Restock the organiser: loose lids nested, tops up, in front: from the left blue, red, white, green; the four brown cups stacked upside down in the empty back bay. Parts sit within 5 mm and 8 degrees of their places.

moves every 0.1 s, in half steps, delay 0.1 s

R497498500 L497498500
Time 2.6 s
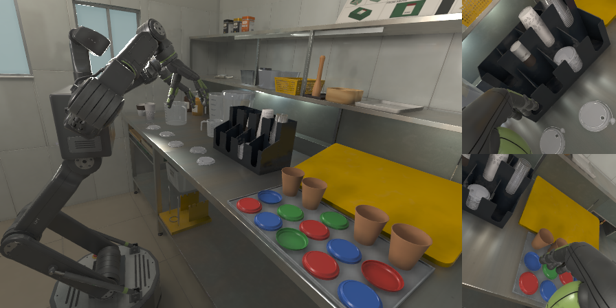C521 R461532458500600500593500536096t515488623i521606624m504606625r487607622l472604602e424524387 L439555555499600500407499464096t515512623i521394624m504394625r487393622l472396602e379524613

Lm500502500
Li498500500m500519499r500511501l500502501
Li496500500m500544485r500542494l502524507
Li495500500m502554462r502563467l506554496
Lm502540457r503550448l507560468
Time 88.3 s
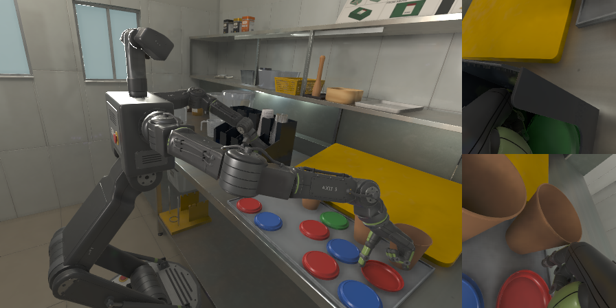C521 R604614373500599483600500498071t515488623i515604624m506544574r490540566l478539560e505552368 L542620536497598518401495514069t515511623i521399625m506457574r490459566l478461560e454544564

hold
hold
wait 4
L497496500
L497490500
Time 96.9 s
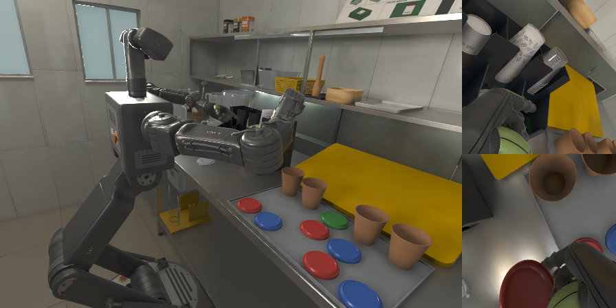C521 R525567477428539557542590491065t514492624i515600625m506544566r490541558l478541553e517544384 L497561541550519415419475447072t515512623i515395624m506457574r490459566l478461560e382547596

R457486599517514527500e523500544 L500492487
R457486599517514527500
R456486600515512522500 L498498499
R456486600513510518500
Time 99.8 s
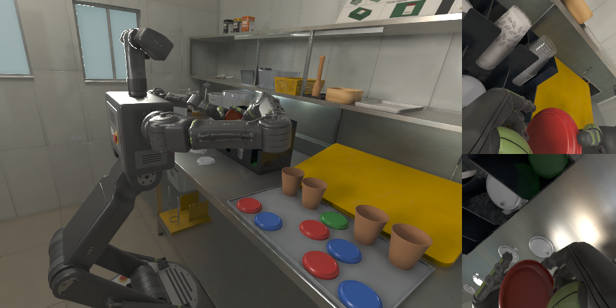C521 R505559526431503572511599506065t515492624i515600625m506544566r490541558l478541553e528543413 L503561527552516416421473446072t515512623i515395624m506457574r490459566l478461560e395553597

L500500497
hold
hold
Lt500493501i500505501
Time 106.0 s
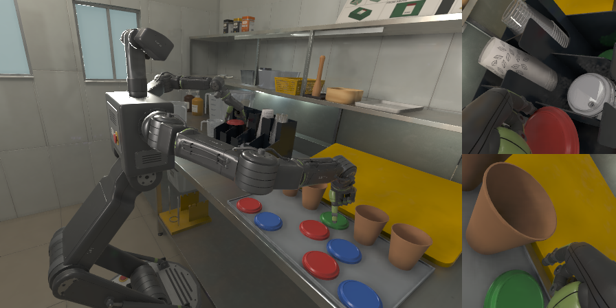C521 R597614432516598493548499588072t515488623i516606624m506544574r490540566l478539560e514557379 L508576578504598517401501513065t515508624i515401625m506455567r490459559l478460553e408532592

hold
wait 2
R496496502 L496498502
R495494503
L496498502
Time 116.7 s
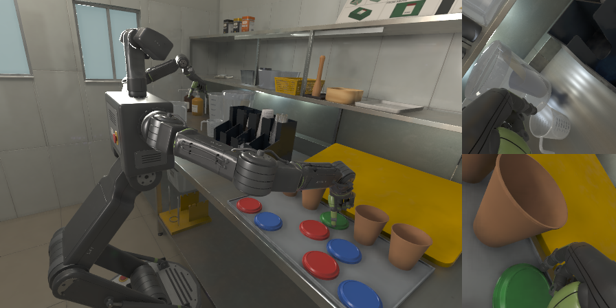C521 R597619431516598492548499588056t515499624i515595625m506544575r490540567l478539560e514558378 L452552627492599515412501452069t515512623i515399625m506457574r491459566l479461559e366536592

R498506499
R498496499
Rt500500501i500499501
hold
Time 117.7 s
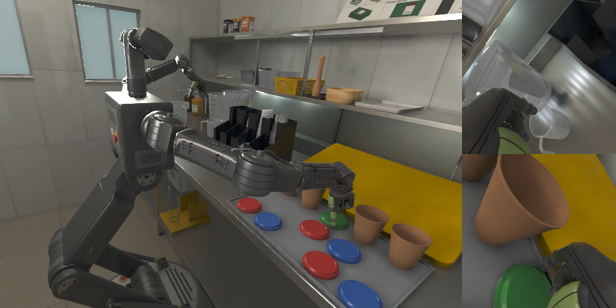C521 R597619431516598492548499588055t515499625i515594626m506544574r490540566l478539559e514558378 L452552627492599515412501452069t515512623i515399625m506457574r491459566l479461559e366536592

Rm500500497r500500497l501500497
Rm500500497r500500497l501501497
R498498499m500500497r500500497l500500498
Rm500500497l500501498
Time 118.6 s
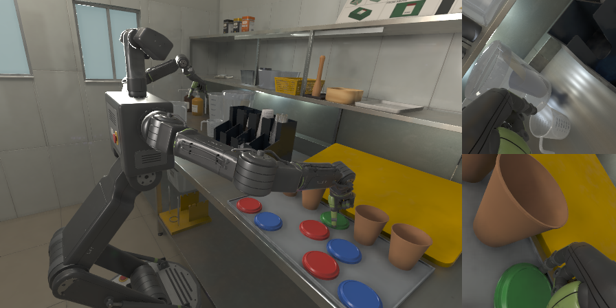C521 R597619431516598492548499588053t515500625i515592626m506544567r490541560l478541554e514558379 L452552627492599515412501452069t515512623i515399625m506457574r491459566l479461559e366536592

hold
hold
Rt500502500
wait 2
R498498499t500503500
R498494499
R498488499
R500482500i500496500
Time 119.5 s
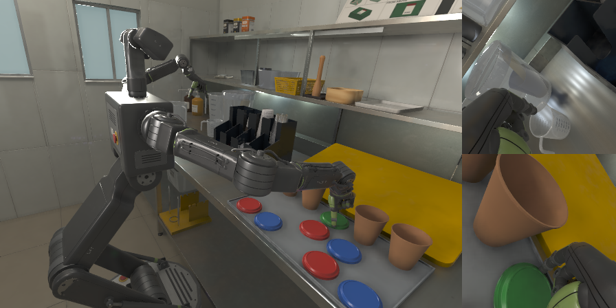C521 R597618430516598492548499588052t515501625i515592626m506544567r490542559l478540553e514558378 L452552627492599515412501452069t515512623i515399625m506457574r491459566l479461559e366536592

R497476500t499503500
R497466500
R498442499t500504500
R499418502t500505501
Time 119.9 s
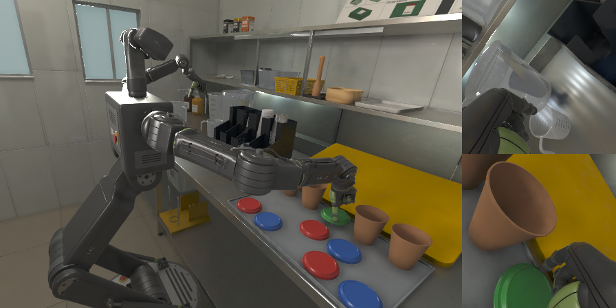C521 R597611431516598493548499588052t514501624i515592626m506544567r490542559l478540553e513556378 L452552627492598515412501452069t515512623i515399625m506457574r491459566l479461559e366536592

R492404507i500496500
R486400517500498500500
R474404533499496502500
R464412548499494502500
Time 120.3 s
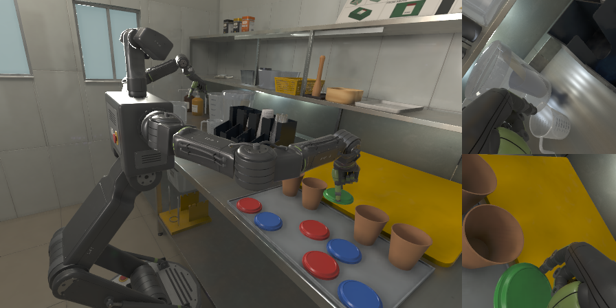C521 R594590434515599493547499589052t514501625i515592626m506544567r490542559l478540553e513552378 L452552627492598515412501452069t515512623i515399625m506457574r491459566l479461559e366536592

R455420559498494499500e505478509
R448430566498494499500e507478511
R444438570500492500500e510480516
R443444575502492501500
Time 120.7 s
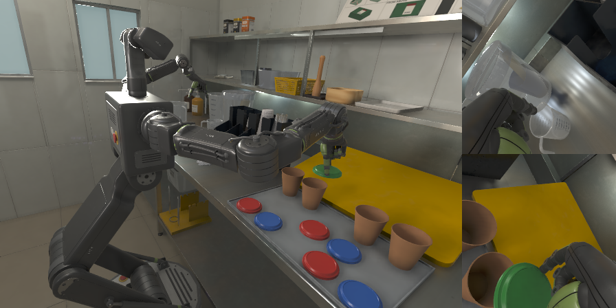C521 R585577447516598493543500590052t514501625i515592626m506544567r490542559l478540553e514548379 L452552627492599515412501452069t515512623i515399625m506457574r491459566l479461559e366535592

R442450579500494500500
R442456582500494500500
R441462583500492500500
R440468585502492501500
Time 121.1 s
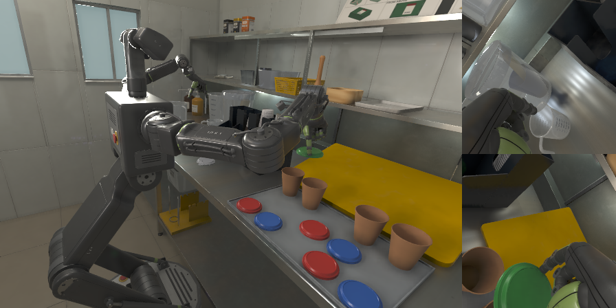C521 R573566464516598494538500593052t514501625i515592626m506544567r490542559l478540553e518545385 L452552627492599515412501452069t515512623i515399625m506457574r491459566l479461559e366536592

R438476587502494501500e521480545
R438482587500494500500e520476549
R440488588500494500500
R442496589500492500500
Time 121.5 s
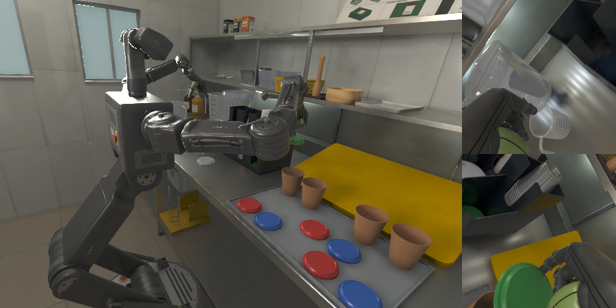C521 R560562484516599494533500594052t514501625i515592626m506544567r490542559l478540553e522541394 L451552628492599515412501452069t515512623i515399625m506457574r491459566l479461559e366536592

R443504590501492498500
R445510592503494500500
R448516591502494501500
R450522591500492500500e511492576
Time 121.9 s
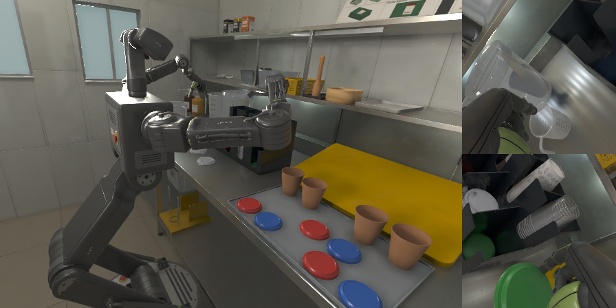C521 R549564504516599496528500596052t514501625i515592626m506544567r490542559l478540553e527539408 L451552628492599515412501452069t515512623i515399625m506457574r491459566l479461559e366536592

R455528592e508494580
R463530591503496500500e503498582
R474532587e501508582
R487528577
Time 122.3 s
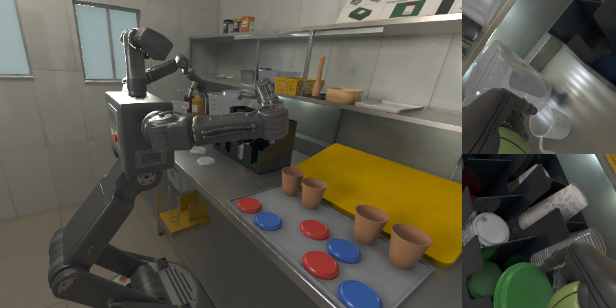C521 R540571527516599496524500597052t514501625i515592626m506544567r490542559l478540553e529538430 L451552628492599515412501452069t515512623i515399625m506457574r491459566l479461559e366536592

R498522557500498500500
R504512534
R503504512
hold
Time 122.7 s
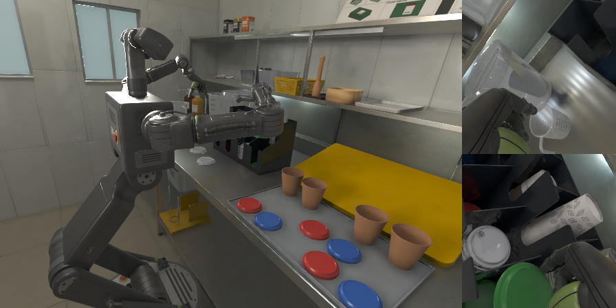C521 R540574536516599496524500597052t514501625i515592626m506544567r490542559l478540553e528540438 L451552628492599515412501452069t515512623i515399625m506457574r491459566l479461559e366536592

hold
hold
R500496497501500498500
hold
hold
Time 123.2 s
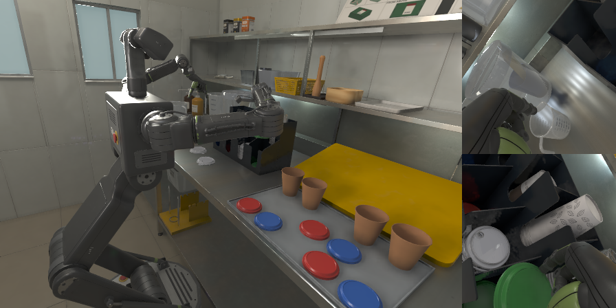C521 R540574536517599496524500597052t514501625i515592626m506544567r490542559l478540553e528540438 L451552628492599515412501452069t515512623i515399625m506457574r491459566l479461559e366536592

hold
R503502500
R509508502
R512520504
R512530504501502498500
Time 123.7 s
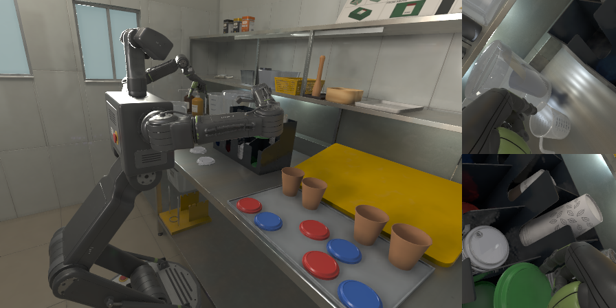C521 R541575537517598496524500597052t514501625i515592626m506544567r490542559l478540553e528541439 L451552628492599515412501452069t515512623i515399625m506457574r491459566l479461559e366536592

R507542503
R503554500
R500566497t500504500i501495501
R498574496e502532494
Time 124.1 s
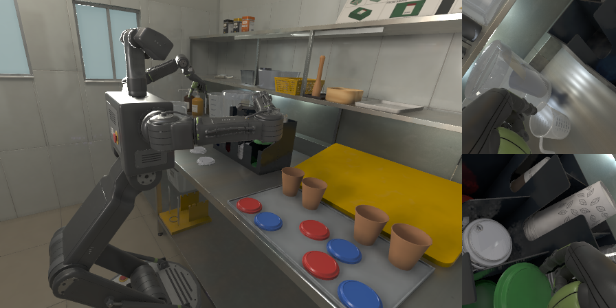C521 R543584538518598496524499597052t514501625i515592626m506544567r490542559l478540553e529545439 L451552628492599515412501452069t515512623i515399625m506457574r491459566l479461559e366536592

R498584496e503534500
R500590497
R500580497
R498562499502498501500
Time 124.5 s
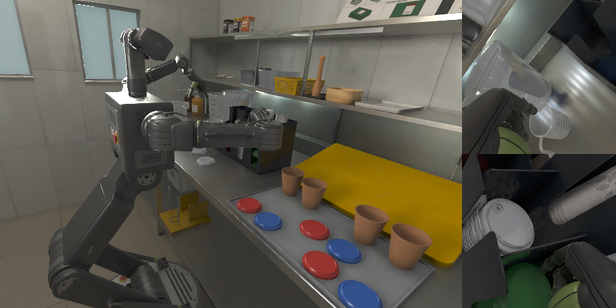C521 R543605538518598496525499597052t514501625i515591626m506544567r490542559l478540553e529556439 L451552628492599515412501452069t515512623i515399625m506457574r491459566l479461559e366536592

R500544497
R500532497
R500518497
R498510499
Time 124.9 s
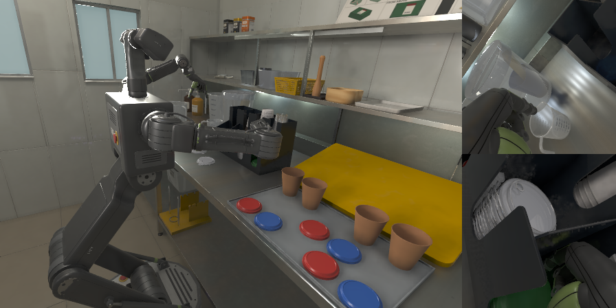C521 R543615538517598497524499597052t514501625i515591626m506544567r490542559l478540553e529560439 L451552628492599515412501452069t515512623i515399625m506457574r491459566l479461559e366536592

R500502497
hold
R500498497
hold
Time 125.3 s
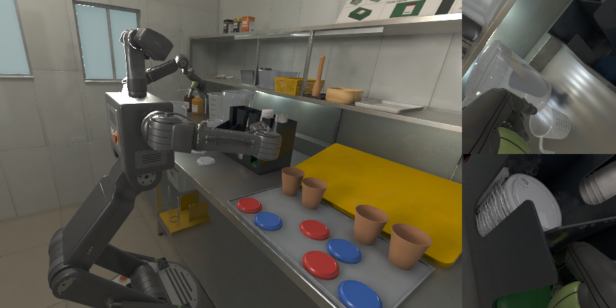C521 R543615538517598497524499597052t514501625i515591626m506544567r490542559l478540553e528560439 L451552628492599515412501452069t515512623i515399625m506457574r491459566l479461559e366536592

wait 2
Rt501503500i500497500
Rt500501500i500499500
R500496497t500498500i500502500
Rt500496500i500504500
hold
Rt500497500i500503500m500500503r500500502l500500502
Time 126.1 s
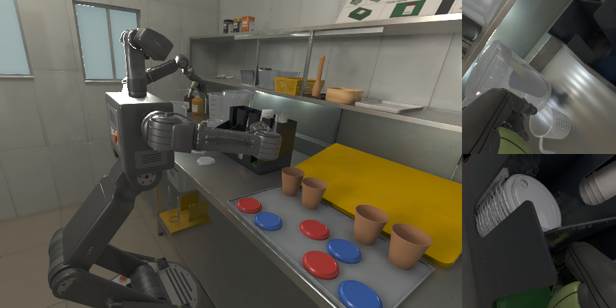C521 R543615538517598497524499597058t515497624i515595626m506544567r490542559l478540553e528560439 L451552628492599515412501452069t515512623i515399625m506457574r491459566l479461559e366536592

Rt500498500i500503500m500500505r500499504l500500503
Rt500498500i500503500m500500505r500499505l500500503
Rm500500504r500499504
Rl500500502
R500494497m500500502r500500502
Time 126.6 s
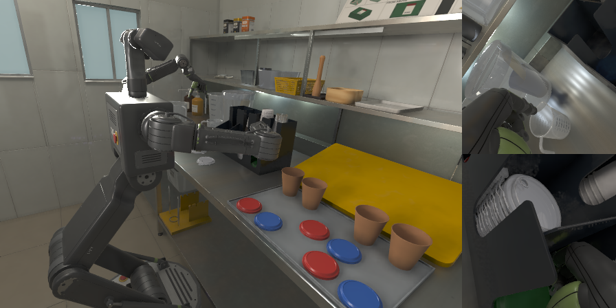C521 R543615538517598497524499597062t515494624i515599626m506544573r490540565l478540557e528560439 L451552628492599515412501452069t515512623i515399625m506457574r491459566l479461559e366536592

R500486497l501499503
R500468497l501499502
R498444496
R498420496e503456500
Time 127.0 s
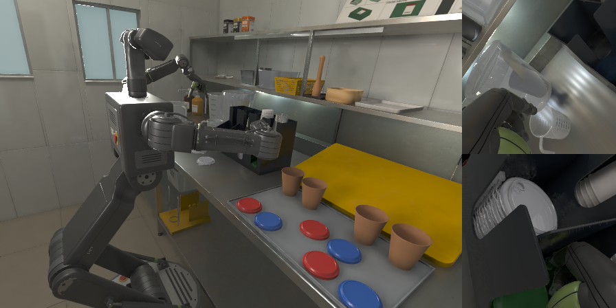C521 R543611538517598497524499597062t515494624i515599626m506544574r490540566l479539560e529558438 L451552628492599515412501452069t515512623i515399625m506457574r491459566l479461559e366536592

R500402497e502446504
R498392496e499442504
R493392492e498448506
R488400480498502499500e498454490
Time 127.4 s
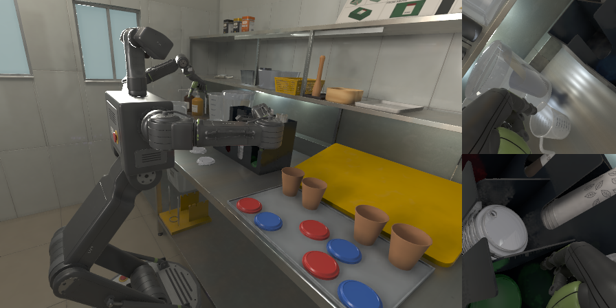C521 R542590537517598497524499597062t515494624i515599626m506544574r491540566l479539560e529546438 L451552628492599515412501452069t515512623i515399625m506457574r491459566l479461559e366536592

R486408460500506500500
R488424439500510500500
R501432419500516500500
R512438408500520500500
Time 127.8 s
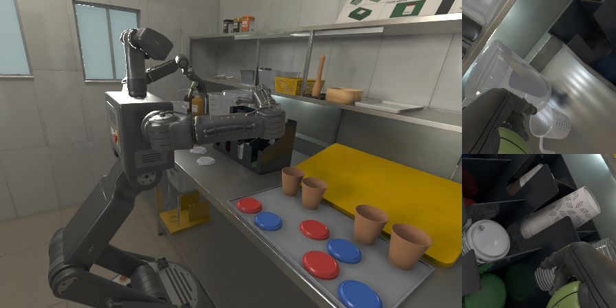C521 R540574530517598496528499596062t515494624i515599626m506544574r490540566l479539560e529540432 L451552628492599515412501452069t515512623i515399625m506457574r491459566l479461559e366536592

R519440403500520500500
R519442403499520502500e491476428
R520444401499520502500e486476428
R522450399497520500500
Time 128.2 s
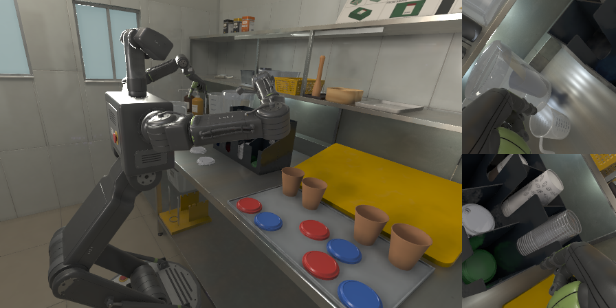C521 R543561510516598494541498591062t515494624i515599626m506544574r490540566l479539560e528535417 L451552628492599515412501452069t515512623i515399625m506457574r491459566l479461559e366536592

R521454397498522499500
R521458394500522500500
R522464392500520500500
R522472392499520502500
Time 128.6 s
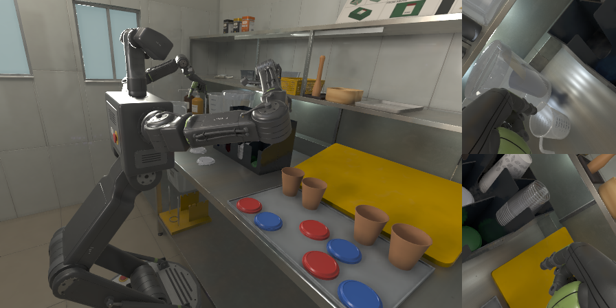C521 R548550485515598491556498583062t515494624i515599626m506544574r490540566l479539560e522533397 L451552628492599515412501452069t515512623i515399625m506457574r491459566l479461559e366536592

R523476391499520502500
R522484389500520500500
R522490389498520499500e463516432
R522496389497520500500
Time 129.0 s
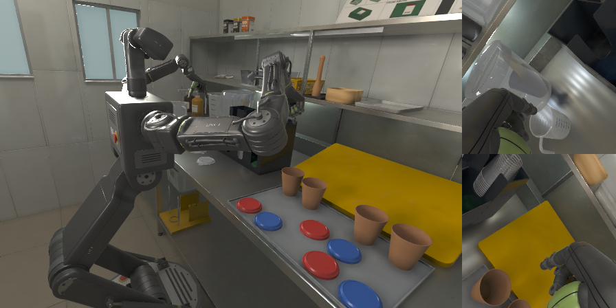C521 R553546462514599490568498573062t515494624i515599626m506544574r490540566l479539560e515537382 L451552628492599515412501452069t515512623i515399625m506457574r491459566l479461559e366536592

R522502389499518502500
R522508389500516500500
R522512392500512500500
R518514404500508500500
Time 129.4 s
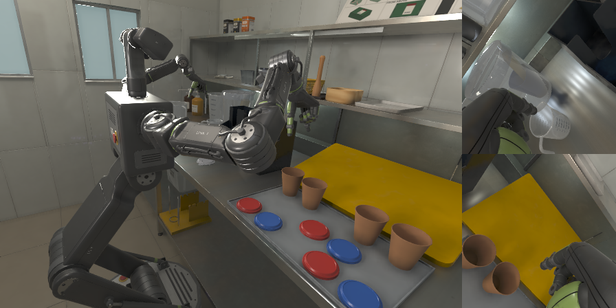C521 R557547441512599488576499565062t515494624i515599626m506544574r491540566l479539560e508541372 L451552628492599515412501452069t515512623i515399625m506457574r491459566l479461559e366536592

R512512430
R507506457
R502500481
hold
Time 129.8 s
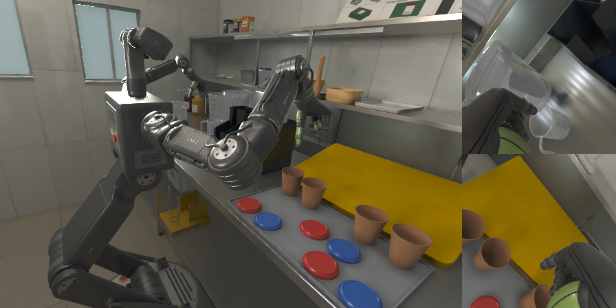C521 R560549424512599488578499562062t515494624i515599626m506544574r491540566l479539560e501546365 L451552627492599515412501452069t515512623i515399625m506457574r491459566l479461559e366536592

R499498502
hold
hold
B500504500
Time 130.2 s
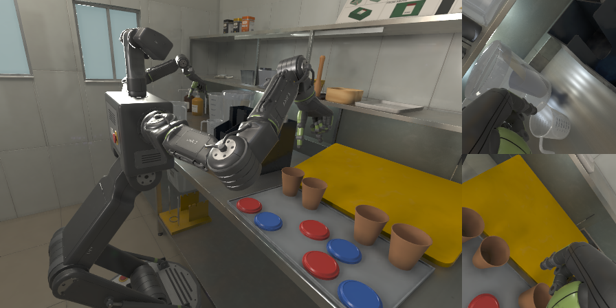C521 R560549425512599487578499562062t515494624i515599626m506544574r491540566l479539560e501546365 L451552627492599515412501452069t515512623i515399625m506457574r491459566l479461559e366536592

B502516500
B503531501
B504542501
B504545502
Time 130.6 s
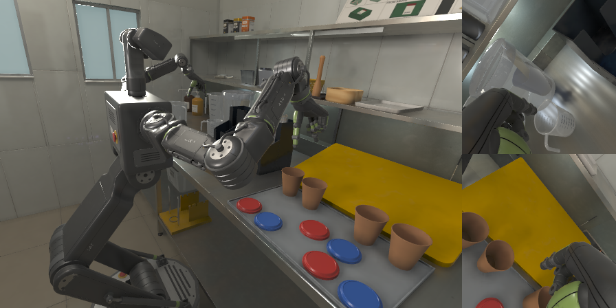C521 R555550434511599488578499562062t515494624i515599626m506544574r491540566l479539560e496546375 L446551636492598516412501452069t515512623i515399625m506457574r491459566l479461559e360536601

B504540501
R503502493500500500500 B503528501
hold
hold
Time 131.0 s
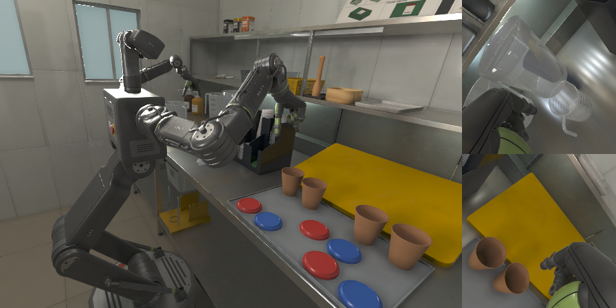C521 R548549449512598486578499563062t515494624i515599626m506544574r491540566l479539560e490547386 L438553651493599515412501452069t515512623i515399625m506457574r491459566l479461559e355535613

hold
hold
hold
hold
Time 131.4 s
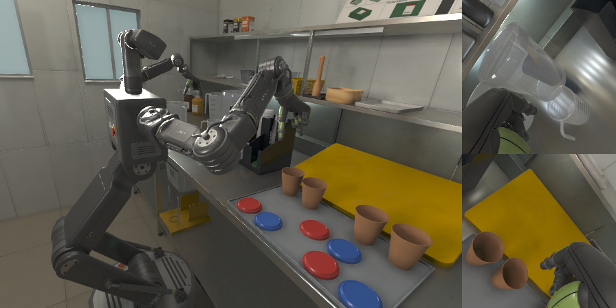C521 R550550445511599488578499563062t515494624i515599626m506544574r491540566l479539560e491546386 L440551647492598516412501452069t515512623i515399625m506457574r491459566l479461559e355536612

hold
hold
hold
hold
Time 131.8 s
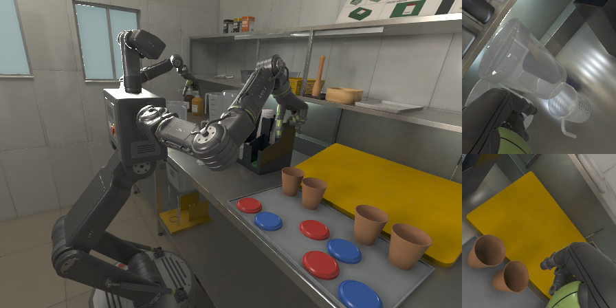C521 R549549446512598487578499563062t515494624i515599626m506544574r490540566l479539560e490546386 L440552648492599515412501452069t515512623i515399625m506457574r491459566l479461559e355536612

hold
hold
R485502509500494500500t501505500i500498500
R473508517500486500500
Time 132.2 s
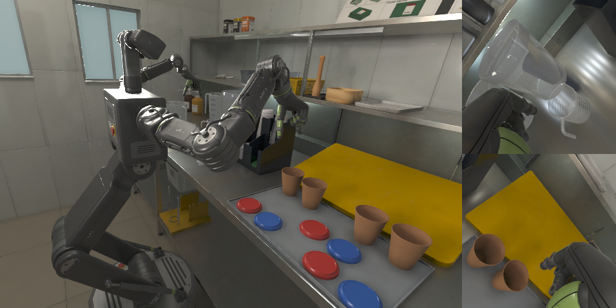C521 R549550446512599487578499563062t515494624i515599626m506544574r491540566l479539560e490546386 L440552648492599515412501452069t515512623i515399625m506457574r491459566l479461559e355536612

R455518528500478500500t500503500i499498499
R439524538500470500500t500501500i499500500
R430528546500464500500t500506501i500495501m500500498r500500498l500500498
R427530549500460500500t500502500i501498500m500500499r499500500l500499500
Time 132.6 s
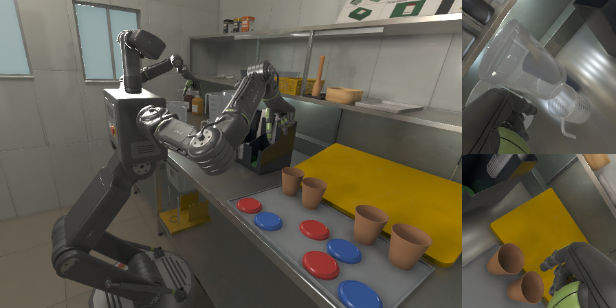C521 R537555455515598490562499578055t515500625i515596626m506544574r491540566l479539559e487548383 L440552648492599515412501452069t515512623i515399625m506457574r491459566l479461559e355536612

R428534552502460501500t500505500i501495500m500500498r500500498l500500499
R428534552500460503500m500500497r500500497l500500498
R431534555500460503500t500496499i500502499m500500501r500500501l500500501
R431534557502460501500
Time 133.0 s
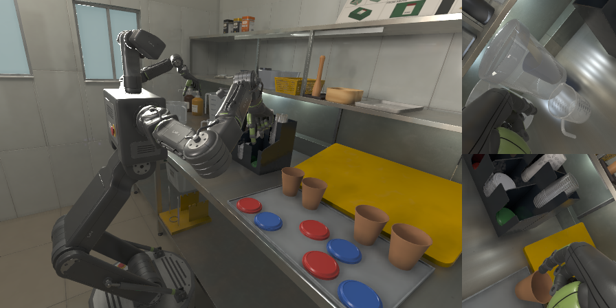C521 R522562467517598494536499593049t515503625i516592626m506544571r490540564l479539558e486549382 L440552648492599515412501452069t515512623i515399625m506457574r491459566l479461559e355536612

R433534559502460501500t500495500m500500503
R437534560500460500500
R441534561500460500500
R441534561502460501500
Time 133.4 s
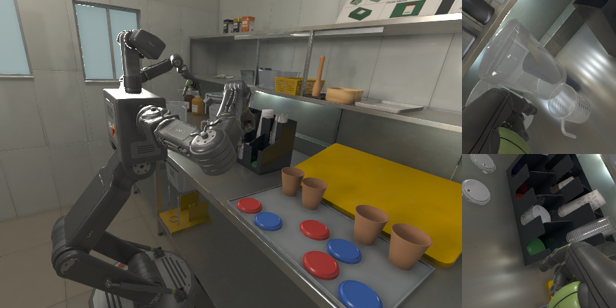C521 R509570480518598499507499600056t515498625i515595625m506544574r490540566l479539560e491548386 L440552648492599515412501452069t515512623i515399625m506457574r491459566l479461559e355536612

R442536563500460503500
R446536564502460501500e542486547
R449536567502460501500
R452534567502462501500 L498498499
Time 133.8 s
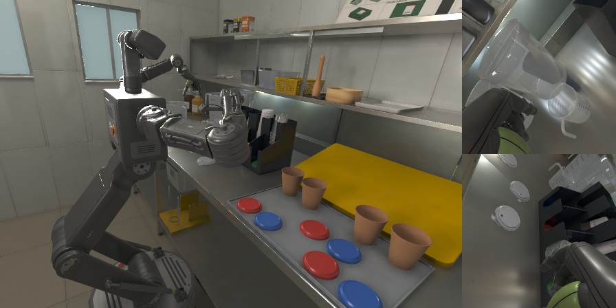C521 R499577493517598504481499598056t515498625i515595625m506544574r490540566l479539560e498546393 L440552648492599515412501452069t515512623i515399625m506457574r491459566l479461559e355536612

R452536569500462500500
R457536570500460500500
R458538572502460501500
R461538571502460501500
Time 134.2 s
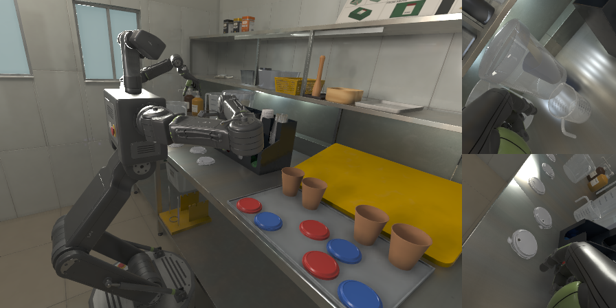C521 R489585509515599508454500589056t515498625i515595625m506544574r490540566l479539560e509545409 L440552648492599515412501452069t515512623i515399625m506457574r491459566l479461559e355536612

R464538571503460500500e533510596
R465540572503462500500
R467542573502462501500
R470544573500462500500
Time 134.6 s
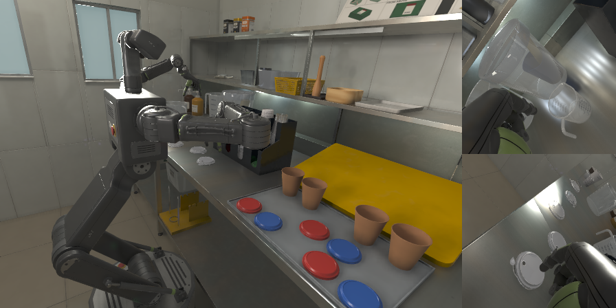C521 R481595526512598512430500572056t515498625i515595625m506544574r490540566l479539560e517548430 L440552648492599515412501452069t515512623i515399625m506457574r491459566l479461559e355536612

R473546576500466500500
R474550577502474501500
R475556572502484501500e491532588
R477558564503490500500
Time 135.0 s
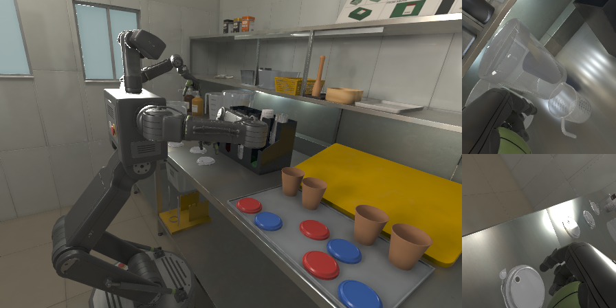C521 R474607545508599514415499553056t515498625i515595625m506544574r490540566l479539560e518557457 L440552648492599515412501452069t515512623i515399625m506457574r491459566l479461559e355536612

R484548546
R490534528
R497516510
hold
